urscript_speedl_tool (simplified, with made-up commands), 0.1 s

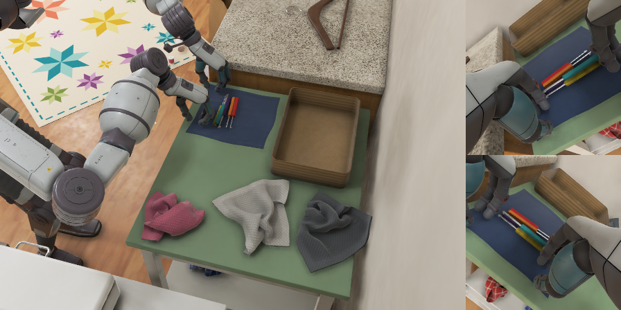R -128 1042 1059, 0 100 0, 100 0 -9, 20, tips 21 38 153, 30 78 155, 6 78 155. L -77 1045 1218, -1 100 0, -96 -1 29, 20, tips 22 -38 153, 30 -78 155, 6 -78 155. Camera 1079, 0 76 65, 100 1 0

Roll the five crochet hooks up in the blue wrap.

right: speedl(in_tool([-0.012, 0.006, 0.020, 0.00, 0.00, 0.00]), a=5)
right: rq_move(212)
right: set_thumb([0.000, 0.000, 0.000])
right: set_index([0.000, 0.000, 0.000])
right: set_middle([0.000, 0.000, 0.000])
left: speedl(in_tool([0.001, -0.010, 0.020, 0.00, 0.00, 0.00]), a=5)
left: rq_move(212)
left: set_thumb([0.000, 0.000, 0.000])
left: set_index([0.000, 0.000, 0.000])
left: set_middle([0.000, 0.000, 0.000])
